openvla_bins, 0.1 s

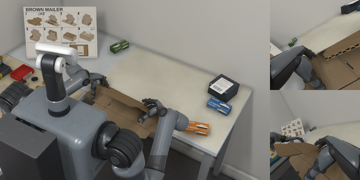R 37 99 1580, -83 24 50, 24 -65 72, 96, tips 17 -13 122, 29 107 123, 6 107 125, -18 110 121. L -187 2 1805, 16 77 62, -56 59 -59, 95, tips 15 11 122, 28 -99 126, 6 -102 124, -18 -102 121. Base. Camera 2035, 2 -74 -67

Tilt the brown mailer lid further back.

128 128 128 128 128 128 255 128 128 128 128 128 128 128 128 128 128 128 128 128 128 128 128 128 128 210 128 126 128 128 129 128 128 129 128 128 128 128 128 128 128
